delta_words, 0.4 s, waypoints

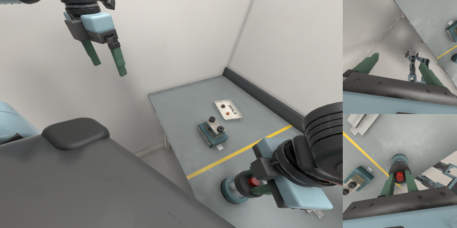R 208 327 60, 0 100 -1, -6 -1 -100, 28. L -189 163 336, 0 100 0, 85 0 -53, 110. Base. Camera 1291, 0 75 66, 100 0 0

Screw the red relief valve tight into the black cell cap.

R right 2 up 19 near 2 ccw 1 L right 0 B500500500
